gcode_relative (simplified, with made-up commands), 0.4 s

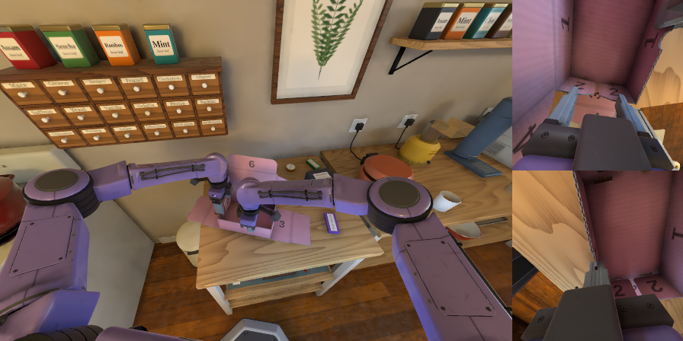R 445 72 61, -1 0 -100, 100 -8 -1, 3. L 527 201 83, 1 0 -100, -100 8 -1, 70. Base. Camera 128 10 663, 72 10 -69, 13 -99 0

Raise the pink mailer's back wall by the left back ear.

T1 G91 G1 X0.0 Y0.0 Z0.0 A0.0 B0.0 C0.0 S0.0
T2 G91 G1 X-0.4 Y-0.3 Z-0.3 A0.1 B-0.2 C-0.2 S61.9
